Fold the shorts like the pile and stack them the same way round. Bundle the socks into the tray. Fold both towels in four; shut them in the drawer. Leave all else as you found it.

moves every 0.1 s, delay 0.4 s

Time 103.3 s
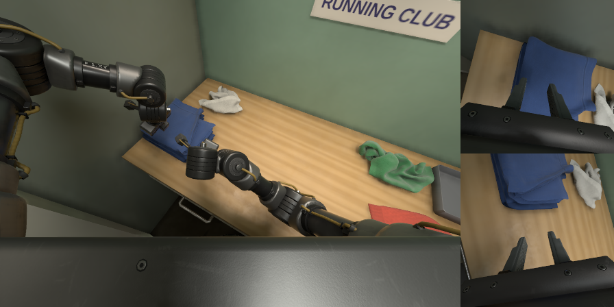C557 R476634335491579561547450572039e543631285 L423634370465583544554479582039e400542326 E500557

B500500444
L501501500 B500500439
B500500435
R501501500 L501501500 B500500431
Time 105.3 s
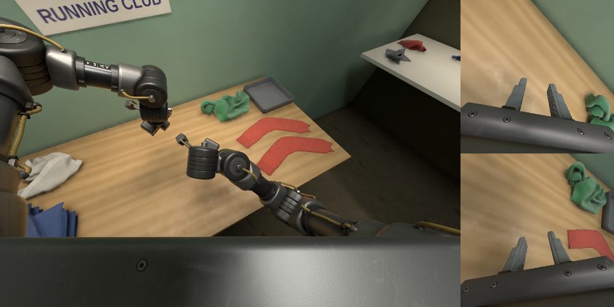C557 R477634335491579561547450572039e543632285 L423635370465583544554479582039e401542326 E500557

B500500413
R500501499 B500500414
B500500416
B500500421
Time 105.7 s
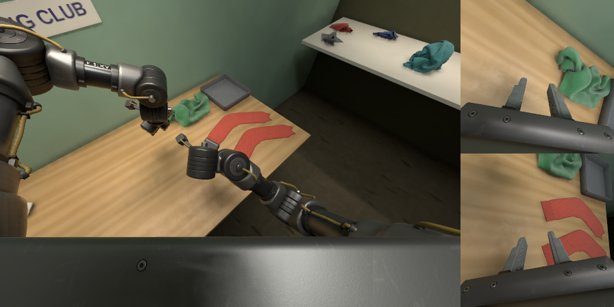C557 R477634335491579561547450572039e543632285 L423635370465583544554479582039e400542326 E500557

B500500424
B500500426
B500500430
B500500435
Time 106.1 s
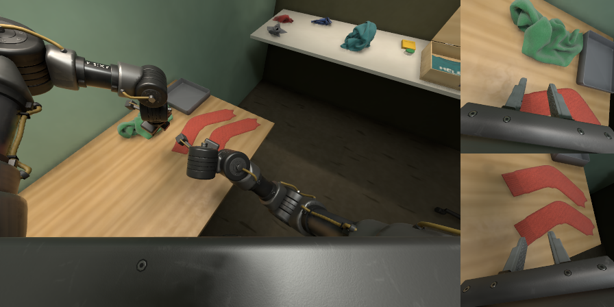C557 R476634335491579561547450572039e543632285 L423635370465583544554479582039e400542326 E500557

B500500439
L499500499 B500500443
B500500447
B500500452
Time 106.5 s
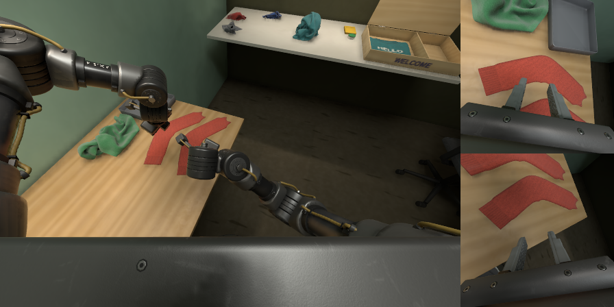C557 R476634335491579561547450572039e543632285 L423635370465583544554479582039e400542327 E500557

B500500457
R499501500 B500500462
B500500467
L499501499 B500500472
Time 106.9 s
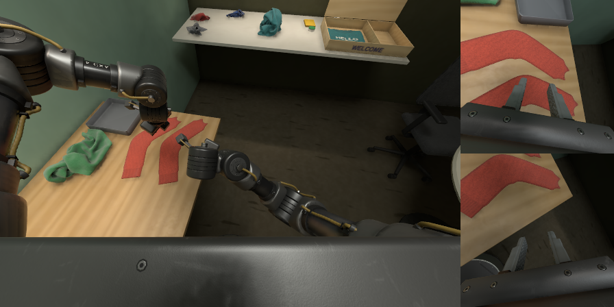C557 R476634335491579561547450572039e543632285 L423634370465583544554479582039e400542327 E500557

B500500478
R499500499 B500500484
L499501499 B500500490
B500500495
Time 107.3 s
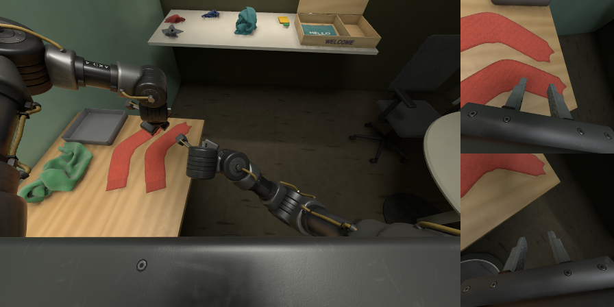C557 R476634335491579561547450572039e543631285 L423634370465583544554479582039e400542326 E500557

L499501500
hold
R500501500
hold
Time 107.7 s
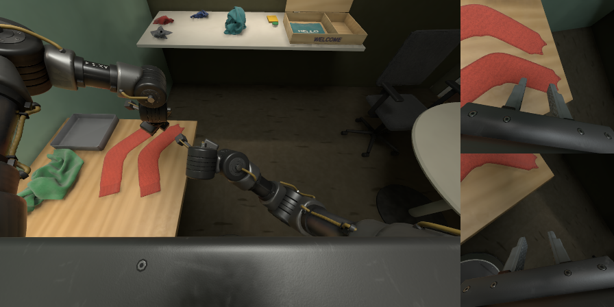C557 R476634335491579561547450572039e543631285 L423634369465583544554479582039e400542326 E500557

hold
B501500500
B506500500
B514500500
B523500501
B532500501
B540500502
